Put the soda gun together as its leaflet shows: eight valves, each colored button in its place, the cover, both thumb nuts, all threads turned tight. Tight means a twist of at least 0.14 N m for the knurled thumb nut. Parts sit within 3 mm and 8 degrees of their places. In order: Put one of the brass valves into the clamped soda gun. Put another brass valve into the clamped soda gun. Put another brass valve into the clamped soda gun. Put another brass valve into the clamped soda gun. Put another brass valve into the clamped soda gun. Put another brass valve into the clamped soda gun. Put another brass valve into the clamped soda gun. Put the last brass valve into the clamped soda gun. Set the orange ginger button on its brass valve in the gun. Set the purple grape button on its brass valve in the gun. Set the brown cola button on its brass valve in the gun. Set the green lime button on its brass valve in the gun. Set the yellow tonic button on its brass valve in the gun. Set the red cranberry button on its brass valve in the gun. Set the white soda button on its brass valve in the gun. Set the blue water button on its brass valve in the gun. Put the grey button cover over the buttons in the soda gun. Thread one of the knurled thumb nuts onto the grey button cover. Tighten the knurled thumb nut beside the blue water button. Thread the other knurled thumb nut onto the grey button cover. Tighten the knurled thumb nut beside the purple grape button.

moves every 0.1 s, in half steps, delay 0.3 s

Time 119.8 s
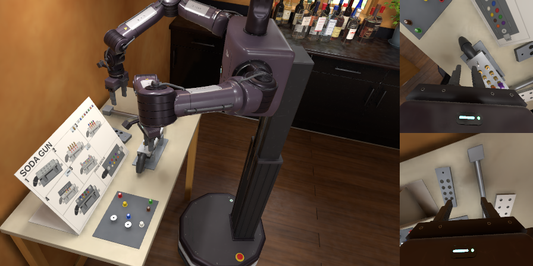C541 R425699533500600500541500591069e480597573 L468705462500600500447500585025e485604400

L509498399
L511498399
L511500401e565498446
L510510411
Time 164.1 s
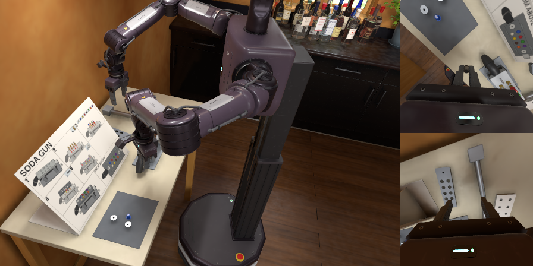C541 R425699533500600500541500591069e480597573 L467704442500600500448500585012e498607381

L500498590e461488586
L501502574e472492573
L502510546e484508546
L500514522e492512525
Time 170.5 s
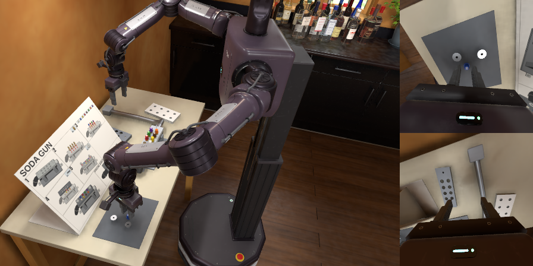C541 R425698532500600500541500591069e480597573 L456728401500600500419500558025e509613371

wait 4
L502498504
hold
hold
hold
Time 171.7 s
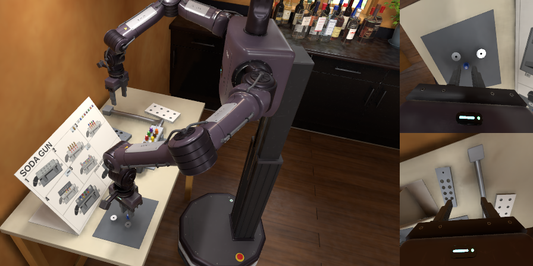C541 R425698532500600500541500591069e480597573 L456728402500600500419500558025e508613372

hold
L504502502
L504498502500500500475
hold
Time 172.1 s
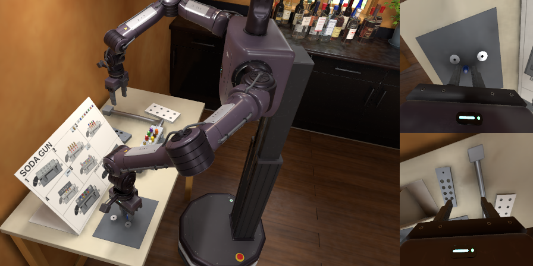C541 R425699532500600500541500591069e480597573 L456732402500600500419500558025e507615373

hold
hold
hold
hold
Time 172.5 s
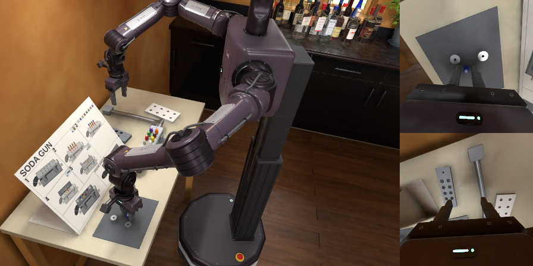C541 R425698532500600500541500591069e480597573 L456732402500600500419500558021e507615373

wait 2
L502478502
L502454502
L502428504500506500500
L503410510500510500500
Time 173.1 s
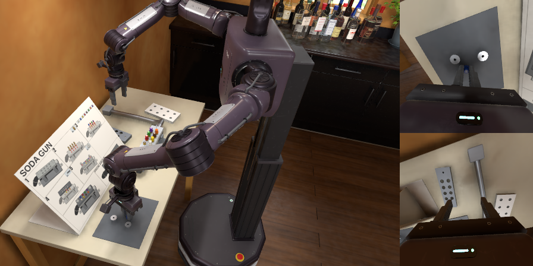C541 R425698532500600500541500591069e480597573 L456732402500600500419500558012e507615373

L504408520500512500500
L505418532500510498500e498466502
L504442546498510498500e479474516
L503466562498510500500e470484523
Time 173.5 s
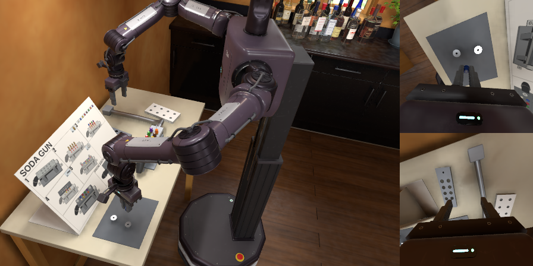C541 R425698532500600500541500591069e480597573 L456717403500600500421499562012e511609369

L507486578500510500500
L508494592500510500500
L509498602500512500500
L509500604502512500500
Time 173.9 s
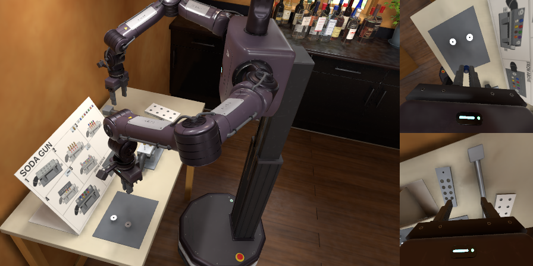C541 R425698532500600500541500591069e480597573 L456704412500600500426500568012e509604371

L509500602502512500500e445500561
L509498602500512500500
L509498602500512500500
L509498602500512500500
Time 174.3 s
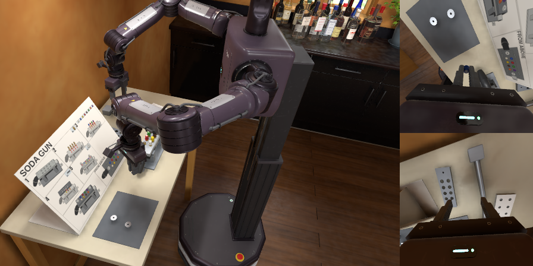C541 R425699533500600500541500591069e480597573 L458704434500600500433500574012e499604380

L509498602500512500500
L509500598502512500500
L507500584502512500500
L506502568500508502500e479504562
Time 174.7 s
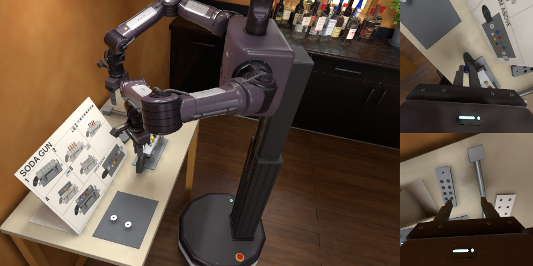C541 R425699533500600500541500591069e480597573 L459704457500600499440500580012e487605396

L506510542500504502500e488504543
L504514520
L503508506
L502502500
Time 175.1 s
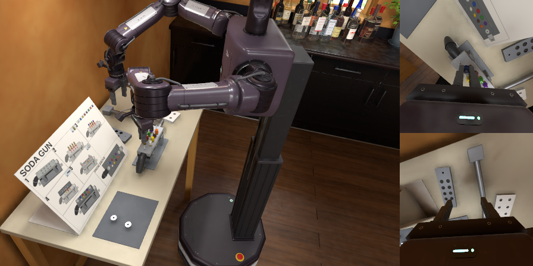C541 R425699533500600500541500591069e480598573 L460705477500600500447500585012e480607413

hold
hold
hold
hold
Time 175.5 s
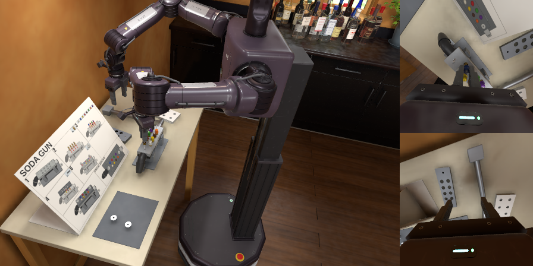C541 R425698533500600500541500591069e480598573 L460707479500600500447500585012e480607414

hold
L502500496
hold
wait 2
L504506498
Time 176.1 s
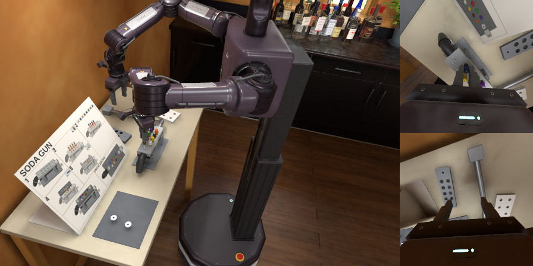C541 R425699533500600500541500591069e480598573 L460707478500600500447500585012e480608414

L504512500
L504514500
L504512498
hold
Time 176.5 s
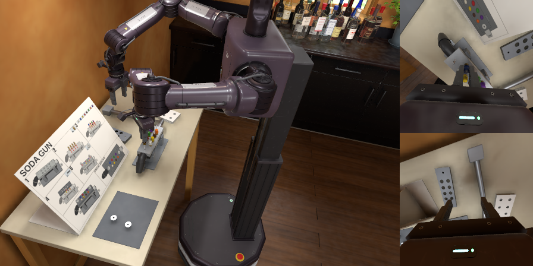C541 R425699533500600500541500591069e480598573 L460708478500600500447500585012e480608414

L502500500
hold
hold
hold
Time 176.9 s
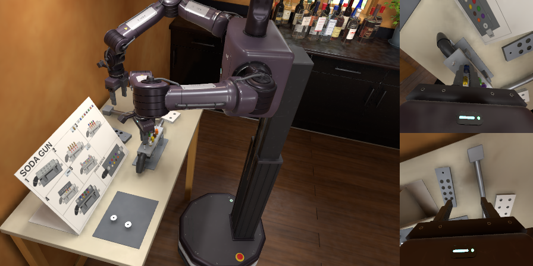C541 R425699533500600500541500591069e480598573 L460710478500600500447500585012e480609414

L502500498500500500510
L502500498500500500508
hold
hold
hold
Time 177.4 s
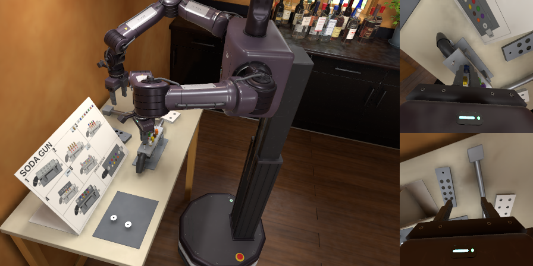C541 R425699533500600500541500591069e480598573 L460710478500600500447500585012e480609414

hold
hold
hold
R496504482 L504484498
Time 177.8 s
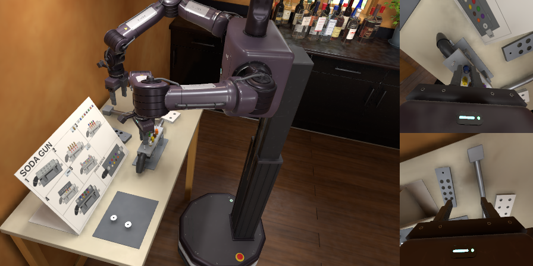C541 R425699533500600500541500591069e480598573 L460710478500600500447500585020e480610414

R491510465 L501470494500500500513
R483518445 L496470476
R478526434e473522426 L492478455e509478465
R480538435 L486482431
R485550447 L480484415
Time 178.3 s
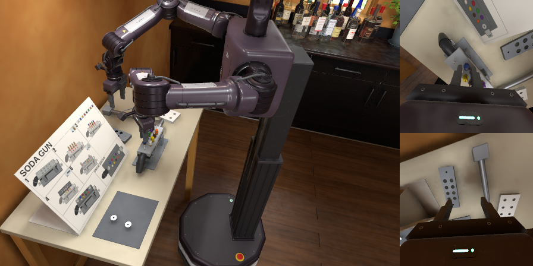C541 R423700528500600500541500591069e479599570 L460706478500600500447500585020e480608414

R491566465 L480486409
R494574480 L480484409
R499570492 L480486411
R502560500 L480486413
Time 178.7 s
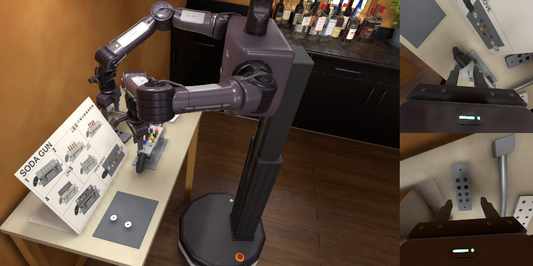C541 R418711515500600500540500591069e474606555 L456703462500600500447500585033e484604403

R504542502 L481486423e525486466
R504526502 L486488437
R502510504 L490492455
L496496474
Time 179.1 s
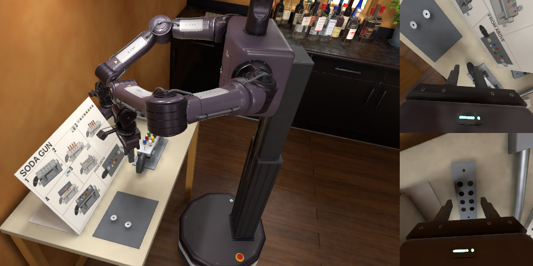C541 R418726513500600500541500591069e474618547 L451699440500600500447500585033e493600387

L499496490
hold
hold
hold
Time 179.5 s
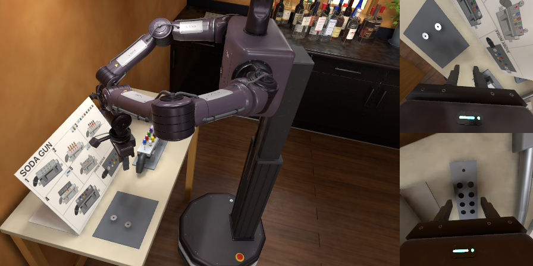C541 R417728513500600500541500591069e474619547 L449698433500600500447500585033e496600384

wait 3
L502498504
R504498504
hold
hold
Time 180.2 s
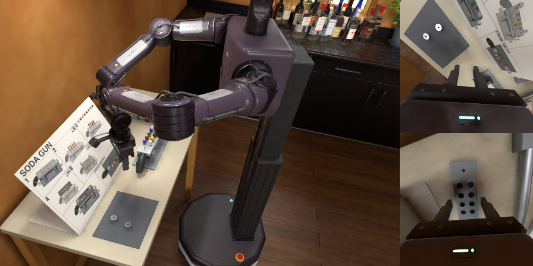C541 R417728513500600500541500591069e474619547 L449698433500600500447500585033e496599384

hold
R504512502
R504526502
R504528502e506536479
R504520502
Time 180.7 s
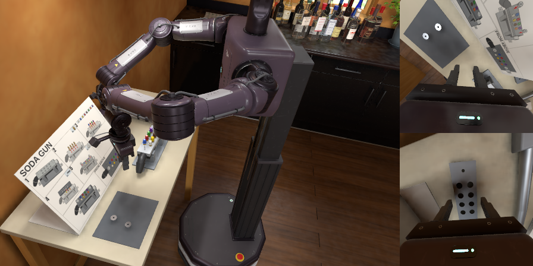C541 R418728513500600500541500591069e474619547 L449698433500600500447500585033e496599384

hold
R504500502
hold
R504498502500500500460
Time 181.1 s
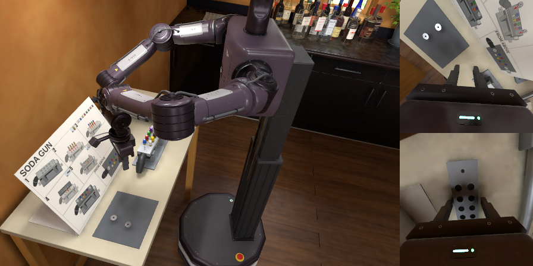C541 R418734513500600500541500591069e475624545 L449698433500600500447500585033e496599384

R504498502500500500460
R504498502500500500460
R504498502500500500460
R504498504500500500490
R504498504500500500490
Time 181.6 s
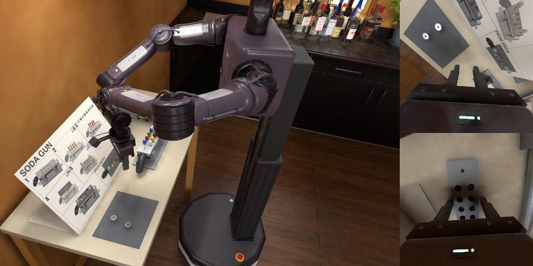C541 R418734513500600500540500591064e475624545 L449698433500600500447500585033e496599384

R504498502500500500490
R504498502
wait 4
R504478502
R504452502
R502426504
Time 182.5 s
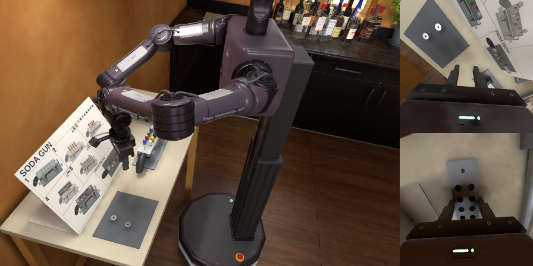C541 R418734513500600500540500591056e475624544 L449698433500600500447500585033e496599384

R504410502500502500500 L504498502
R504424502500512500500
R506448501500524500500
R508464499500532500500
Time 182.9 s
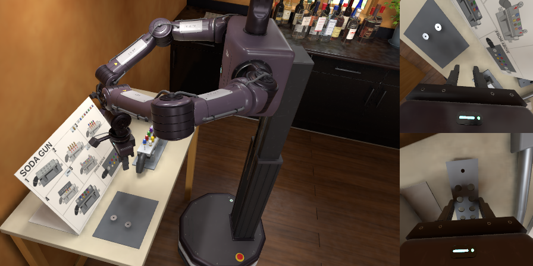C541 R418724513500600500540500591056e474618549 L449698433500600500447500585033e496599384

R508472497500534498500
R512476497500534498500
R516476495500536500500
R520480494500536500500
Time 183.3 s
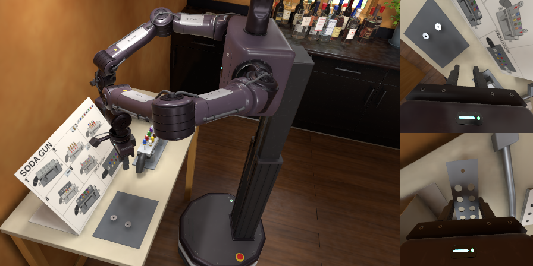C541 R418711513499600500555500584056e474611554 L449698433500600500447500585033e496599384

R521484492500534500500
R523488490500534500500
R525490490500536500500
R525494490500536500500e500494502 Le494504505
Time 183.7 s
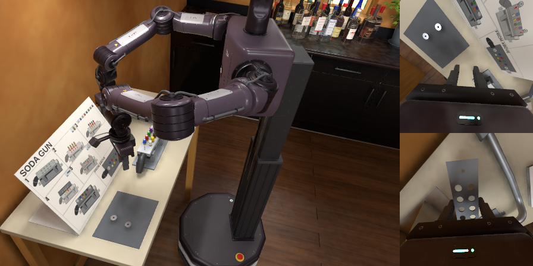C541 R421706511500600500578500563056e474610557 L449698433500600500447500585033e496599384

R525496490500534500500e500488498 Le495504507
R527496488500534500500e498496498
R527496490500536500500e498496500
R525498490500536500500e498492496
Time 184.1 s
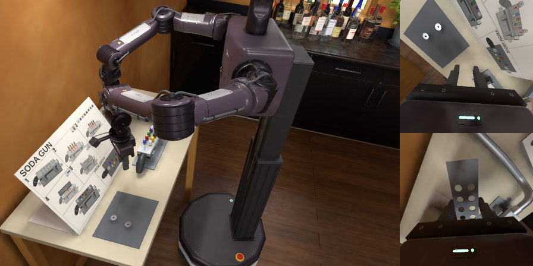C541 R425705509500600500591500542056e474610559 L449698433500600500447500585033e496600384

R525500490500534500500e498498496
R525498488500534500500e498508498
R525498488500536498500e500502498 Le496502502
R525500490500536498500e497496494
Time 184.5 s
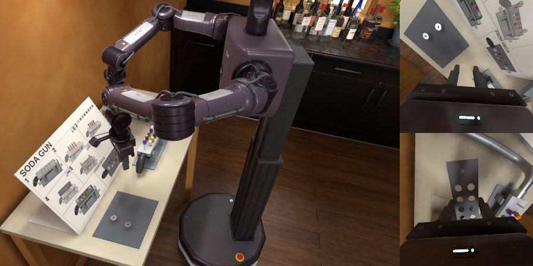C541 R431705506500600500599500516056e475608560 L449698433500600500447500585033e496599384

R529498487500532500500e498500498
R550498477500522500500e500504500 Le496500504
R571498466500512500500e498494496
R584498456e496484482
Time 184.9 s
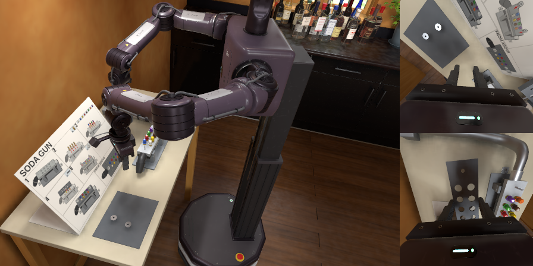C541 R436705503500600500599500489056e475608560 L449698433500600500447500585033e496600384

R588498454500502500500e496492478
R583498459
R569498466
R550500476
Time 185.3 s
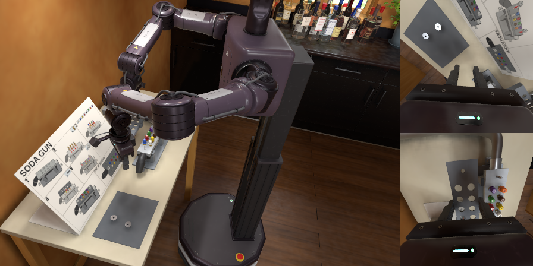C541 R450705496500600500597500478056e475606559 L449698433500600500447500585033e496599384

R533502487
R516500495
hold
hold
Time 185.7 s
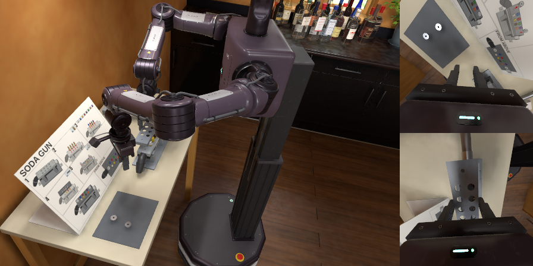C541 R465705488500600500597500477056e474608555 L449698433500600500447500585033e496600384

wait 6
R500506502
R500514502
R502520502
R502520502498500502500
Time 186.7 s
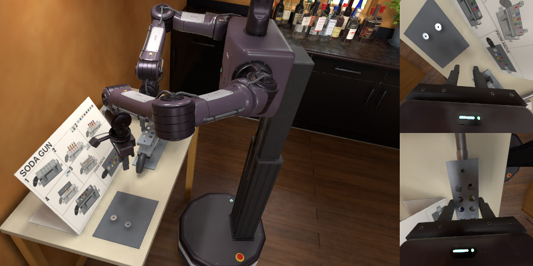C541 R466705487500600500597500477056e474608555 L449698433500600500447500585033e496600384

R502520502
R502520502
R502518502
R502512502
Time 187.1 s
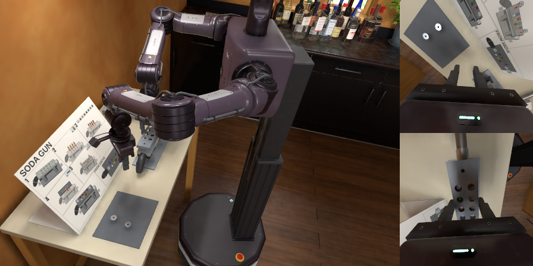C541 R466709487500600500597500477056e474610554 L449698433500600500447500585033e496600384

R502506502
hold
hold
R502498502500500500510
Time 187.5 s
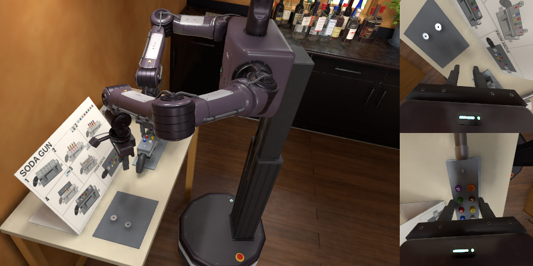C541 R466713487499600500597500477056e474613554 L449698433500600500447500585033e496600384

hold
hold
hold
hold
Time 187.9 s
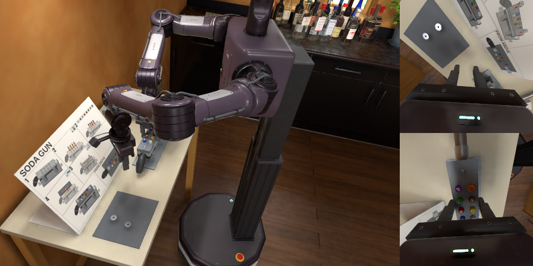C541 R466713487500600500597500477056e474613554 L449698433500600500447500585033e496600384

hold
R502482502 L501502484500484500500
R503464506500500500540 L497506462500466500500
R504460518500500500540e502472520 L492510436500448500500
R507466536500500500540 L491514418500430500500
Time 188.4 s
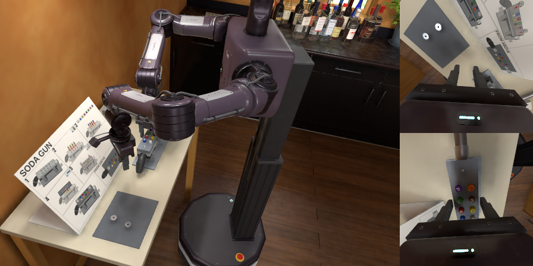C541 R466712487500600500597500477066e474612554 L449699432500600500443500582033e497600383

R509474561500500500540 L490518413500424500500
R511484583500500500540 L491518417500424500500
R513490597500500500532 L492524428498430500500
R515492599e538488587 L493538442498436500500
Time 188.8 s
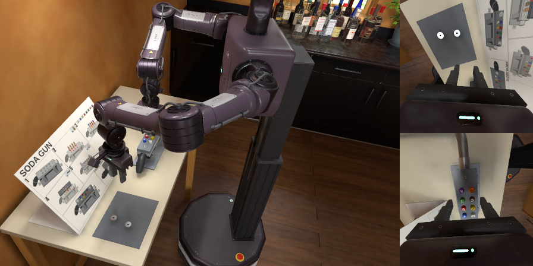C541 R467704495500600500597500477078e475607563 L447702415500600500411500545033e503603376

R513490597e543484583 L494556458500434502500e498530500
R513488597e551488580 L497570470500430502500e489534509
R512488595e557492577 L501572484498438500500
R515492597e565496577 L504566496498452500500
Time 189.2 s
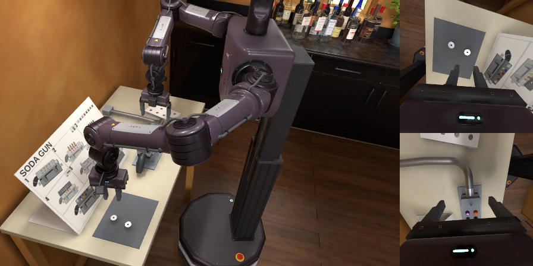C541 R469702516499600500597500477106e484604583 L444711401500600500400500493033e506609374

R513490597e570498570 L502546502500472502500
R512490595e572500562 L502528502
R514490585 L502512502
R510492569
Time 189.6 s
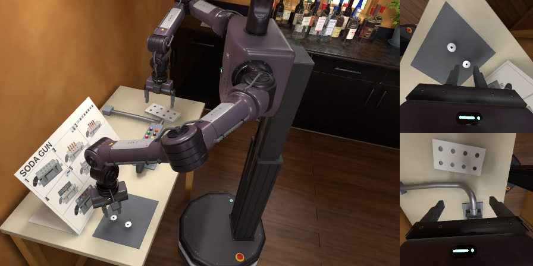C541 R471700535500600500597500477110e495603597 L444725399501600500409500459033e504615375

R508496549
R505496530
R503498514
L502498500
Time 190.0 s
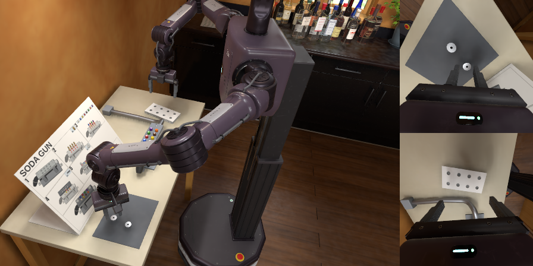C541 R473699552500600499597500477110e511604609 L444727399500600500410500457033e503617376

hold
hold
hold
hold
